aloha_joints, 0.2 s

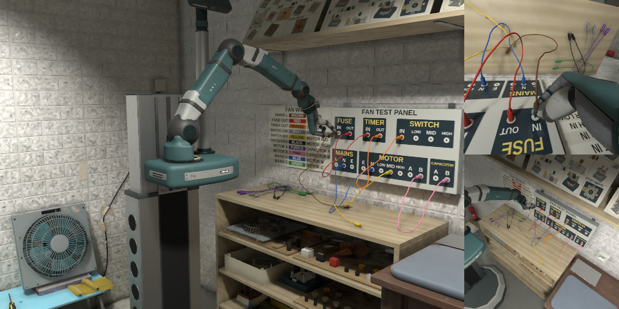R joints -81 29 90 26 -146, 196 661 303, 47 80 -37, -48 -13 -87, 1, tips 16 35 124, 16 57 126, 7 44 64. Torso joints 660. Base. Camera 1300 -798 457, -77 63 -14, 64 77 -1
[-1.415, 0.502, 1.571, 0.460, -2.543, 0.01, 0.016, 0.035, 0.124, 0.016, 0.057, 0.126, 0.007, 0.044, 0.064, 0.660, 0.000, 0.000, 0.000]

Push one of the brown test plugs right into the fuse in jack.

[-1.415, 0.505, 1.563, 0.469, -2.551, 0.00, 0.015, 0.043, 0.122, 0.017, 0.050, 0.124, 0.007, 0.044, 0.065, 0.660, 0.000, 0.000, 0.000]
